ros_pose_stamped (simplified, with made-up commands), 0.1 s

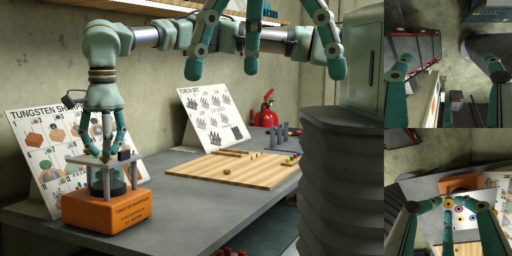R 622 -115 193, 0 0 -100, 34 -94 0, 27, tips 0 -21 147, 18 11 147, -18 11 147. L 346 359 386, 0 0 -100, 0 -100 0, 142, tips 0 82 147, 71 -41 147, -71 -41 147. Base. Camera 411 849 397, 2 -99 -16, -100 -2 0
right_pose: {position: {x: 0.6222, y: -0.1148, z: 0.1928}, orientation: {x: 0.985, y: 0.175, z: 0.000, w: 0.001}}
right_gripper: {position: 0.0265}
right_thumb: {thumb_x: 0.0000, thumb_y: -0.0213, thumb_z: 0.1467}
right_index: {index_x: 0.0184, index_y: 0.0107, index_z: 0.1468}
right_middle: {middle_x: -0.0183, middle_y: 0.0106, middle_z: 0.1467}
left_pose: {position: {x: 0.3455, y: 0.3595, z: 0.3864}, orientation: {x: 1.000, y: 0.000, z: -0.001, w: 0.001}}
left_gripper: {position: 0.1421}
left_thumb: {thumb_x: 0.0000, thumb_y: 0.0820, thumb_z: 0.1466}
left_index: {index_x: 0.0711, index_y: -0.0410, index_z: 0.1465}
left_middle: {middle_x: -0.0711, middle_y: -0.0410, middle_z: 0.1465}
base: {forward: 0.0000, left: 0.0000, turn_left: 0.000}

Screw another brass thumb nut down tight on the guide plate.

right_pose: {position: {x: 0.6219, y: -0.1157, z: 0.1925}, orientation: {x: 0.880, y: 0.475, z: -0.001, w: 0.001}}
right_gripper: {position: 0.0264}
right_thumb: {thumb_x: 0.0000, thumb_y: -0.0219, thumb_z: 0.1467}
right_index: {index_x: 0.0183, index_y: 0.0107, index_z: 0.1469}
right_middle: {middle_x: -0.0182, middle_y: 0.0100, middle_z: 0.1463}
left_pose: {position: {x: 0.3455, y: 0.3594, z: 0.3865}, orientation: {x: 1.000, y: 0.000, z: 0.000, w: 0.001}}
base: {forward: 0.0001, left: 0.0000, turn_left: 0.000}
